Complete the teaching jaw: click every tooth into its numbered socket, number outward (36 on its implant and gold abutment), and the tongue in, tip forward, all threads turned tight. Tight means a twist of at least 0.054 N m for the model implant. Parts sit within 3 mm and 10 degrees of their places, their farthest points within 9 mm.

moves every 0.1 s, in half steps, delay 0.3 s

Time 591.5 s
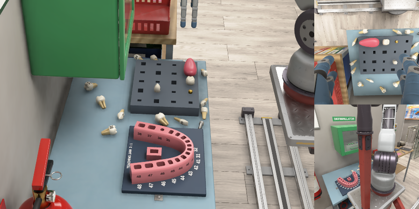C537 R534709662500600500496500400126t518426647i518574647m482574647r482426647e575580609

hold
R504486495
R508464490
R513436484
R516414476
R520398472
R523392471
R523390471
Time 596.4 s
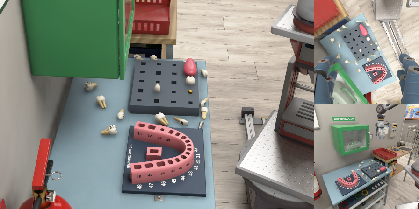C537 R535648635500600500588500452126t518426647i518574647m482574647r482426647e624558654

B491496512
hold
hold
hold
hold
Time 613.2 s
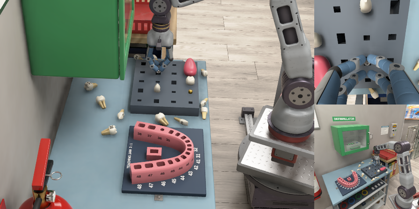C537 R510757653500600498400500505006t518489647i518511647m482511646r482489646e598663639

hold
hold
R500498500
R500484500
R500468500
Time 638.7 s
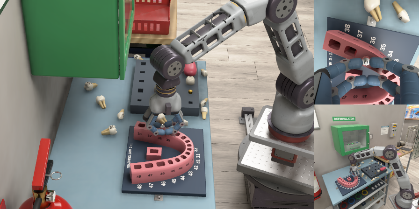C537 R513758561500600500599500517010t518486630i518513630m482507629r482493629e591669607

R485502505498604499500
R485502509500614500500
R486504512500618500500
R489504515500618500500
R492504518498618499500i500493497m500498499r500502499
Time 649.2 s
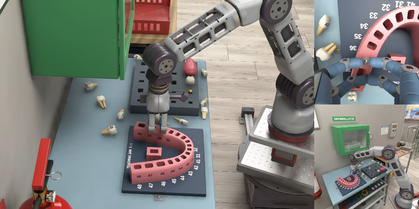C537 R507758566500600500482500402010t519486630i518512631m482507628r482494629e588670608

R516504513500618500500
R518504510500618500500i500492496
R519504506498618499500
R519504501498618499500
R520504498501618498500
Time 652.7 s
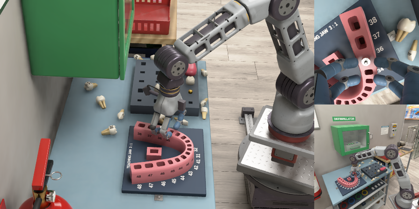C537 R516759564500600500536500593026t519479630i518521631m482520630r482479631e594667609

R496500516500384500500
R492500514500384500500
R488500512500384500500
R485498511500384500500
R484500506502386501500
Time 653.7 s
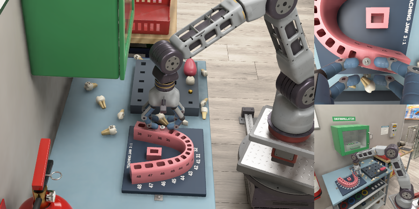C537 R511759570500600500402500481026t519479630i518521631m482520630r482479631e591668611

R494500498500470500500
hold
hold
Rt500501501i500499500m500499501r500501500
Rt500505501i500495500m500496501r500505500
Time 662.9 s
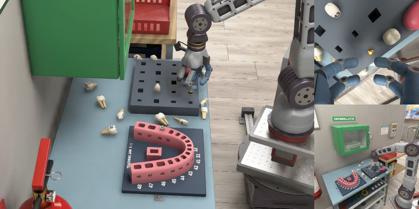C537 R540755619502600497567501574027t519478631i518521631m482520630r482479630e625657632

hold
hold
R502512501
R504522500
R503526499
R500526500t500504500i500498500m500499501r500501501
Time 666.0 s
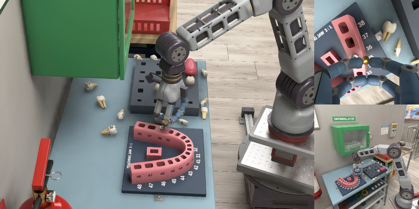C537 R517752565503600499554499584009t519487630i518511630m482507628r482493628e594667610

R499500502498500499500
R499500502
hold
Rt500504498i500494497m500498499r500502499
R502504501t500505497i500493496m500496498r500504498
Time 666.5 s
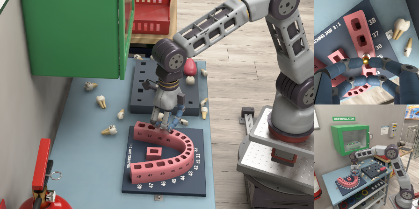C537 R515754563503600498553500585009t519487630i518511630m482507628r482493628e593667609

R502508501499498497500i500492496
R500514500t500507497i500491496m500495498r500505498
R499516502
R499514502i500490496
R500516500
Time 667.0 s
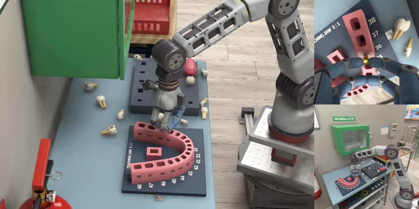C537 R516755563504600497552500585009t519487630i518512630m482506628r482494628e592667609

R500520500
R500524500
R500526500
R502526501t500505499i500491497m500497499r500503499
hold
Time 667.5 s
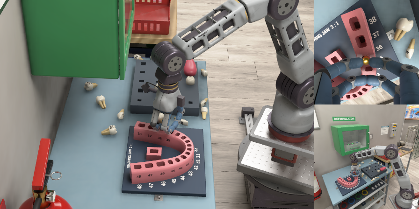C537 R516757563503600497552501585009t519487629i518512630m482506628r482494628e593667609

Rt500506499i500490497m500496498r500504498
hold
hold
R502504501t500503500i500495499m500498499r500502499
R502496501t500500499i500499500m500500501r500500501
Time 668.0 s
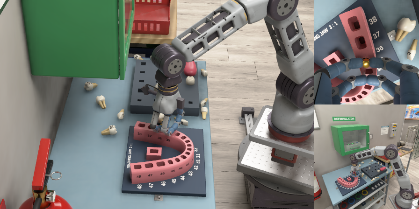C537 R516759563503600498552500585009t519487629i518512629m482506629r482494629e592668609

R502492501t500500499i500500499m500501500r500499500
R500492500t500500499i500500499
R500494500t500500499i500501499m500501499r500499499
Rt500499500m500502500r500498500
R500498500t500495500i500505499m500505500r500495500
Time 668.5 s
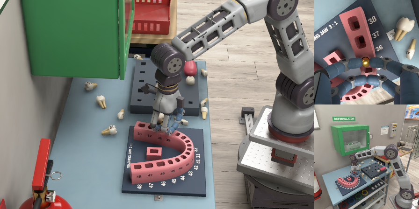C537 R516757563504600497552500585012t519485629i518513630m482507629r482493629e592668609

Rt500494501i500506500m500509501r500491501
Ri500505501m500509501r500491501
R500496500t500506501i500497501m500497501r500503501
R498488499t500509501i500497501m500496501r500504501
R498486499i500496501
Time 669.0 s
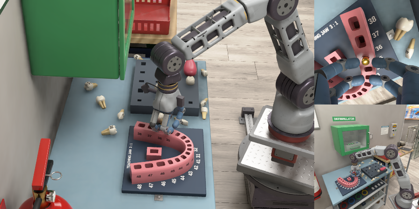C537 R516757563504600497552500585023t519480630i518518629m482515630r482485630e592668609

Rt500505500i500496500m500495500r500505500
R500502500t500503500i500495500m500495500r500505500
Rt500503500i500495500m500495500r500505500
Rt500504500i500495500m500495500r500505500
R501502498t500504500i500495500
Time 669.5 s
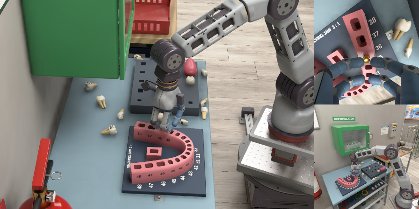C537 R516755563504600497552500585007t519490631i518513630m482509631r482491631e592667609

R501506498t500504500i500495500
R500510500t500500499i500499500m500498499r500502499
R502514501t500505496i500490494m500488492r500512492
R502516501t500514489i500478483m500475480r500525480
R500518500t500521483i500470473m500467467r500533467
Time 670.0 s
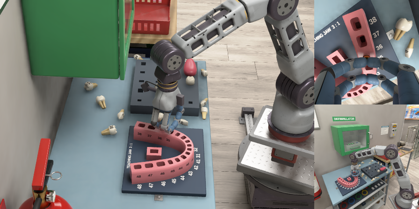C537 R516756563504600497552500585000t519494630i518507630m482506632r482493632e592668609

R500518500t500521483i500470473m500466465r500534465
Rm500467467r500533467
R500518500t500520484
hold
hold
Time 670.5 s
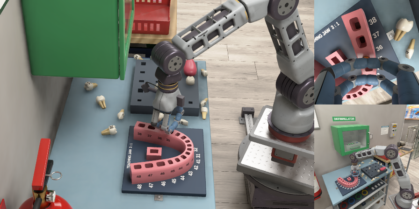C537 R516756563503600498552500585000t519496627i518506627m482505630r482495630e593667609

R501522498
R501524498
R500524500t499520485i500469474
hold
hold
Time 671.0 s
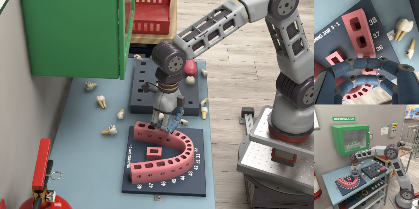C537 R516757563503600498552501585000t519496627i518506627m482505630r482495630e593667609

R501504498
R501488498
R500474500
R500468500t501520482i500469471
R500478500t501521482
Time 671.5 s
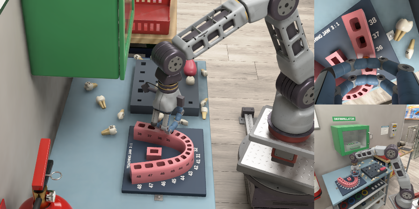C537 R516756563504600498552500585000t518496629i518506629m482505630r482495630e593668609

hold
Rt499521482
hold
Rt499517486i500472476m500470473r500530473
Rt500509495i500479487m500477484r500523484
Rt500488514i500503512m500501511r500499510
Rt500456521i500546522m500545521r500455521
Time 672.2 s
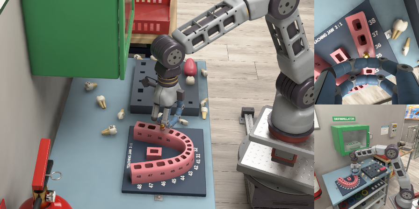C537 R516751563504600497552500585000t518496629i518506629m482504630r482495630e593667610

Rt501439516i500564516m500564515r500437515
Rt501449505i500557506m500557506r500443506
Rt500470497i500534496m500535496r500465496
Rt500486497i500515496m500516496r500484496
Rt500493497r500493497
R501498503t500502498i500501498m500501498r500499498
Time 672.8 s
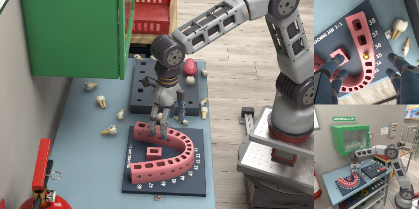C537 R516751563504600497552500585114t519435650i518565650m482564650r482436650e593667610

R501482513502490501500t500508499i500495499m500496499r500505499
R501468529504474502500t500511500i500492499m500492499r500508499
R499472554506450500500t500512501i500490500m500490500r500510500
R497484579509428499500t500509500i500490500m500489500r500511500
R495492595512416496500t500506500i500489500m500489500r500511500
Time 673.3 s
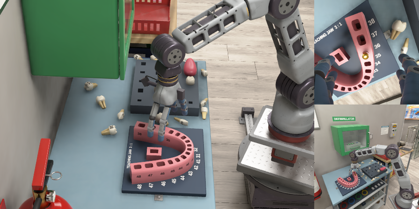C537 R516749565504600498548499588123t518432646i518570647m482571647r482430647e595666611

R496496598513414495500t500504500i500489500m500489500r500511500
R494498597512412492500t500504500i500489500m500489500r500511500
R492498598510412491500t500505500i500489500m500489500r500511500
R488498597512412488500t500506500i500488500m500489500r500512500
R486500596512412486500t500508500i500488500m500489500r500512500
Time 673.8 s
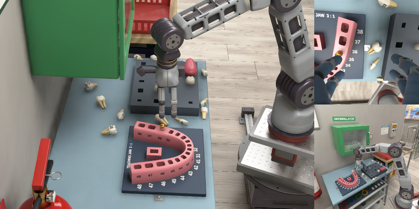C537 R515745588504599510480491598094t518444647i518554647m482554647r482446647e598664618

R483504593513412484500t500508500i500488500m500488500r500512500
R484504591514414482500t500509500i500489500m500488500r500511500
R484510584512420481500t500508500i500488500m500488500r500512500
R485516574510430480500t500508500i500490500m500490500r500506500
R489524547508452486500t500509500i500495500m500495500r500505500
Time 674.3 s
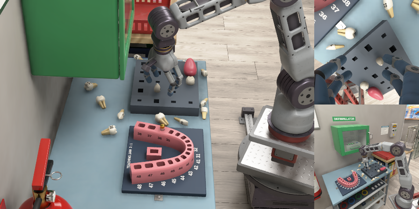C537 R511745614503597523414491551066t518455647i518537647m482537647r482463647e598663623

R494528524505474493500t500510500i500496500m500496500r500504500
R499518508t500511500
Rt500510497i500483495m500483495r500516495
R500500500500500500500t500501500i500499500m500499500r500501500
Rt500501500
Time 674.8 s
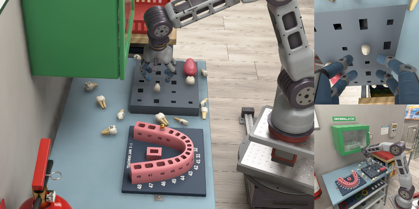C537 R508751628503595530400500507041t518469647i518526647m482526647r482473647e595664625

hold
hold
hold
Ri500501500
hold
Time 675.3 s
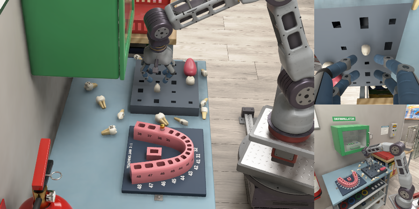C537 R508751628502595530400500507033t518475646i518524647m482524647r482475647e595664625

hold
R500510500500502500500
R502522501
R502528501500502500500
R502528501t500501500i500498500m500498500r500502500
R500526500t500505500i500494500m500494500r500506500
R500524500t500508500i500491500r500509500
R500516500t500510500i500495500m500494500r500505500
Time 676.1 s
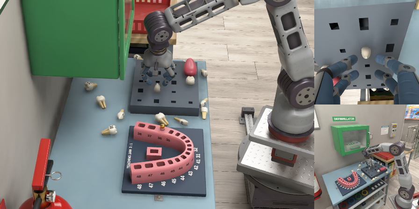C537 R508755628503595530400500508034t518475646i518525647m482524647r482475647e594664625

Rt500504500i500494500m500494500r500506500
Rt500500499i500498500m500498500r500502500
Rt500503499i500493498m500495498r500506498
Rt500505498i500493497m500494497r500507497
Rt500506498i500492497m500494497
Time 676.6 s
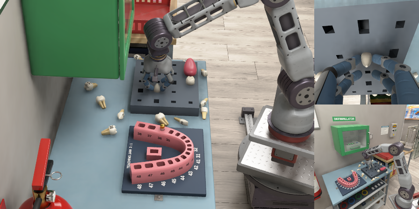C537 R508760628503595530400500508019t518483647i518517647m482516647r482484647e593665625

R500496500t500506498r500505498
R500476500
R501452498m500498500
R502438496i500492497
R503438488500502500500
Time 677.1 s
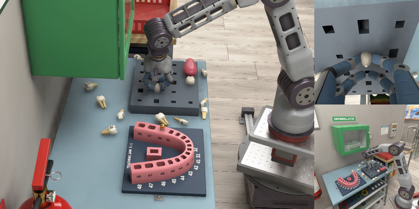C537 R508759628503595530400500508016t518484646i518516646m482510644r482491644e594664625

R510444456500510500500
R518454421498520499500
R523466397498524499500
R526478385497528501500
R527488379497530501500
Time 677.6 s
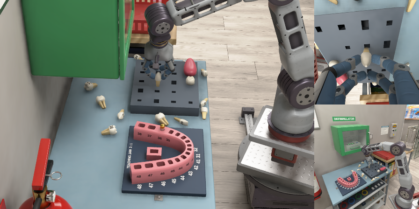C537 R510743621504595530401500514016t518484646i518516646m482508644r482492643e597663623

R527496377498530499500
R525502376498528499500
R525506376498528499500
R527506377499530497500
R527508377501530498500
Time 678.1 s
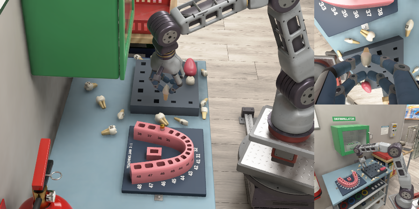C537 R517739590511596527408500539016t518484646i518516646m482508644r482492643e594666612

R527508377500530500500
R527506377500528500500
R524506384499528497500
R521508396499524497500
R514516430501516498500
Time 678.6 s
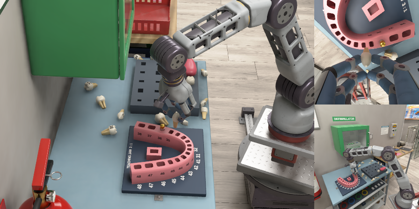C537 R525741556518595524422500562016t518484646i518516646m482508644r482492643e588673597

R506522464501510498500
R501516487
hold
hold
hold
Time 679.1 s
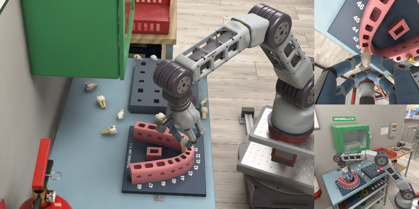C537 R530744537523595521433500574016t518484646i518516646m482508644r482492643e585680587

hold
R499510502498500499500t500509497i500488495m500496498r500505498
R501522503t500520491i500473487m500482490r500519490
R501528503t500530483i500459473m500468478r500532478
R500530500t500533480i500455468m500466474r500533474
R500530500t500533480i500455468m500466475r500533475
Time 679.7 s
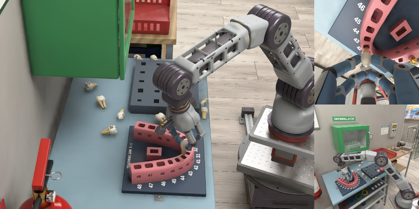C537 R530746537524595520433501574016t518484646i518516646m482507643r482494643e585680588

R500528500
R500522500t500532481
R500518500i500454468
R498518499
R498524499501500498500
